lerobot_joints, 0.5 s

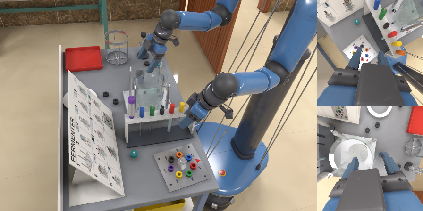R joints -25 11 98 -12 -90 3, 547 -50 213, 38 -5 -92, 31 -94 18, 74. L joints 24 2 111 23 -100 -58, 476 300 225, 33 -27 -91, -64 -77 0, 50. Torso joints 834. Base. Camera 772 900 959, -21 -66 -72, -97 23 7
{"right_j1.pos": -25.0, "right_j2.pos": 11.5, "right_j3.pos": 97.6, "right_j4.pos": -12.0, "right_j5.pos": -89.6, "right_j6.pos": 3.0, "right_grip.pos": 79, "left_j1.pos": 24.2, "left_j2.pos": 1.6, "left_j3.pos": 111.4, "left_j4.pos": 22.9, "left_j5.pos": -100.5, "left_j6.pos": -57.5, "left_grip.pos": 53, "t1.pos": 834.3, "forward.pos": 0.0, "left.pos": 0.0, "turn_left.pos": 0.0}

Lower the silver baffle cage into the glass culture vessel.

{"right_j1.pos": -5.2, "right_j2.pos": 11.7, "right_j3.pos": 96.3, "right_j4.pos": 0.0, "right_j5.pos": -88.5, "right_j6.pos": -21.9, "right_grip.pos": 79, "left_j1.pos": 24.2, "left_j2.pos": 1.6, "left_j3.pos": 111.4, "left_j4.pos": 22.9, "left_j5.pos": -100.5, "left_j6.pos": -57.5, "left_grip.pos": 53, "t1.pos": 834.2, "forward.pos": -0.1, "left.pos": 0.1, "turn_left.pos": 0.0}
